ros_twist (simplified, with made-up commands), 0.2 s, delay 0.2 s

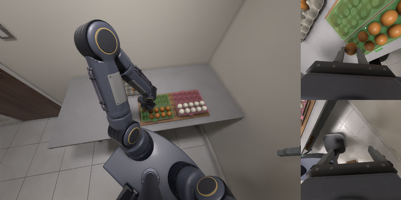R 326 -397 1156, 0 0 -100, 0 -100 0, 110. L 281 267 920, 1 22 -98, -3 -98 -22, 38. Base. Head 35 58. Camera 27 39 1568, 43 30 -85, 57 -82 0

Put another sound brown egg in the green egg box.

right_twist: {linear: {x: 0.002, y: 0.000, z: -0.001}, angular: {x: 0.00, y: 0.00, z: 0.00}}
right_gripper: {position: 0.110}
left_twist: {linear: {x: 0.000, y: -0.002, z: -0.112}, angular: {x: 0.00, y: 0.00, z: 0.00}}
left_gripper: {position: 0.035}
cmd_vel: {linear: {x: 0.000, y: 0.000}, angular: {z: 0.00}}
head: {pan: 0.00, tilt: 0.00}
